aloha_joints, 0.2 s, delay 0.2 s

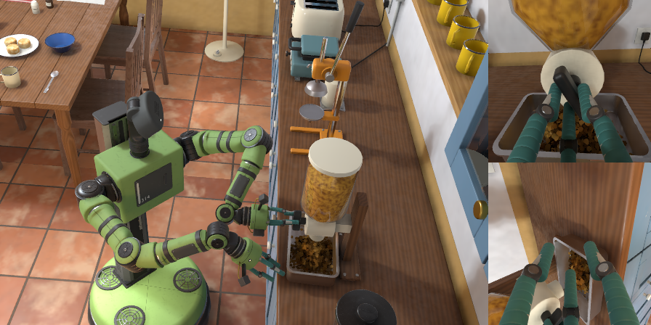R joints 91 11 -61 66 -112 65 71, 684 58 152, 60 52 -60, -7 -72 -69, 41. L joints 123 22 -126 110 -142 113 148, 586 238 173, 71 71 0, 64 -63 44, 23. Torso joints 595. Camera 1272 -708 1501, -51 52 -69, 67 74 6
[2.151, 0.381, -2.205, 1.913, -2.471, 1.970, 2.575, 0.22, 1.582, 0.184, -1.063, 1.145, -1.956, 1.129, 1.240, 0.40, 0.595]

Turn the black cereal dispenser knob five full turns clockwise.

[2.284, 0.271, -2.374, 1.908, -2.315, 1.849, 1.882, 0.00, 1.579, 0.185, -1.063, 1.143, -1.956, 1.127, 1.238, 0.40, 0.596]
